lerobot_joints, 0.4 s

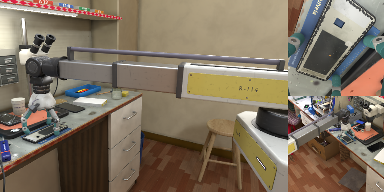R joints 11 180 180 -1 -87 8, 846 -161 20, 4 -2 -100, 94 -33 5, 105, tips 0 -65 146, 50 30 147, -50 30 147. Torso joints 526. Camera 398 580 391, 7 -96 -28, -100 -9 4
{"j1.pos": 11.3, "j2.pos": 180.4, "j3.pos": 180.3, "j4.pos": -0.6, "j5.pos": -87.4, "j6.pos": 8.1, "grip.pos": 74, "thumb_x.pos": 0.0, "thumb_y.pos": -65.4, "thumb_z.pos": 146.3, "index_x.pos": 50.1, "index_y.pos": 30.0, "index_z.pos": 146.8, "middle_x.pos": -49.7, "middle_y.pos": 29.6, "middle_z.pos": 146.5, "t1.pos": 526.0}

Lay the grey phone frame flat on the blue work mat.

{"j1.pos": 11.3, "j2.pos": 180.1, "j3.pos": 180.1, "j4.pos": -0.6, "j5.pos": -87.4, "j6.pos": 8.1, "grip.pos": 73, "thumb_x.pos": 0.0, "thumb_y.pos": -60.7, "thumb_z.pos": 146.3, "index_x.pos": 51.2, "index_y.pos": 29.9, "index_z.pos": 146.7, "middle_x.pos": -50.6, "middle_y.pos": 29.8, "middle_z.pos": 146.4, "t1.pos": 525.7}
